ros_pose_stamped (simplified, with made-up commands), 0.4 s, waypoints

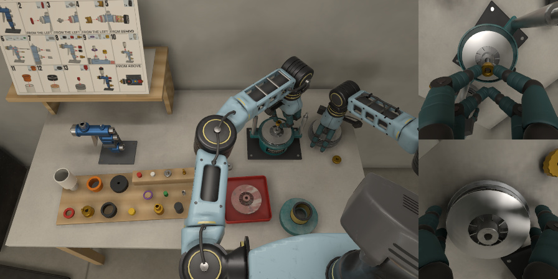R 591 -165 19, 0 -1 -100, -87 50 0, 112, tips 19 -71 128, 19 72 128, -19 72 128, -19 -72 128. L 564 9 149, 0 0 -100, 79 61 0, 12, tips 19 13 130, 19 -15 131, -19 -5 130, -19 5 130. Base. Camera -10 200 1032, 49 5 -87, 2 -100 -4
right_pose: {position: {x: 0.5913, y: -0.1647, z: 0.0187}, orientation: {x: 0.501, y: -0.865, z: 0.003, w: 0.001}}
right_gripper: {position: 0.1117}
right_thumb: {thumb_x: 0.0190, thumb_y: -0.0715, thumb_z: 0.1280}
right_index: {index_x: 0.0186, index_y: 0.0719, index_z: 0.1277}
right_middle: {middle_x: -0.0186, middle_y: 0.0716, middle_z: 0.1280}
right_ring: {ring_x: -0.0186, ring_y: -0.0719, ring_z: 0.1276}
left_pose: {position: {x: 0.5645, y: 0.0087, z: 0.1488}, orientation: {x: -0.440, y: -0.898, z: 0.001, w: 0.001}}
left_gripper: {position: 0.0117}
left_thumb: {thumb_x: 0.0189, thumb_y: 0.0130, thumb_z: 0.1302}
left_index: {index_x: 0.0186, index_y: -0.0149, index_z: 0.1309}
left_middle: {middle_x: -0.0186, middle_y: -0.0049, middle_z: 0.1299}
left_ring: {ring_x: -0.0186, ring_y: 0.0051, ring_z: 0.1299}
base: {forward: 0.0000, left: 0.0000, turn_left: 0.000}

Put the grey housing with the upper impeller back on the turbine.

right_pose: {position: {x: 0.5913, y: -0.1647, z: 0.0178}, orientation: {x: 0.501, y: -0.866, z: 0.003, w: 0.001}}
right_gripper: {position: 0.1035}
right_thumb: {thumb_x: 0.0190, thumb_y: -0.0595, thumb_z: 0.1310}
right_index: {index_x: 0.0186, index_y: 0.0599, index_z: 0.1307}
right_middle: {middle_x: -0.0186, middle_y: 0.0596, middle_z: 0.1310}
right_ring: {ring_x: -0.0186, ring_y: -0.0609, ring_z: 0.1306}
left_pose: {position: {x: 0.5647, y: 0.0085, z: 0.1486}, orientation: {x: -0.439, y: -0.898, z: 0.001, w: 0.001}}
left_gripper: {position: 0.0000}
left_thumb: {thumb_x: 0.0189, thumb_y: -0.0041, thumb_z: 0.1222}
left_index: {index_x: 0.0186, index_y: 0.0141, index_z: 0.1149}
left_middle: {middle_x: -0.0186, middle_y: 0.0191, middle_z: 0.1145}
left_ring: {ring_x: -0.0186, ring_y: -0.0188, ring_z: 0.1145}
